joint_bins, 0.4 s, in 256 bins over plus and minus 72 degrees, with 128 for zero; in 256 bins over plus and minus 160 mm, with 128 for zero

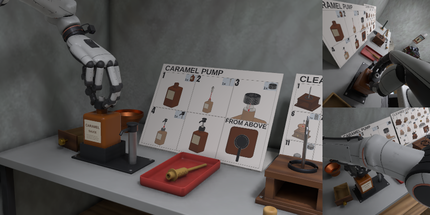R joints -17 20 81 -73 119 79, 602 26 179, 0 0 -100, -20 -98 0, 40, tips 23 38 176, 34 100 178, 8 99 177, -14 61 80, -31 59 72. Torso joints 395. Camera -331 -546 400, 90 37 -22, 38 -92 2

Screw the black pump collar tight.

130 101 162 147 62 101 105 127 122 128 128 132 128 129 133 128 129 125 135 128 125 134 128
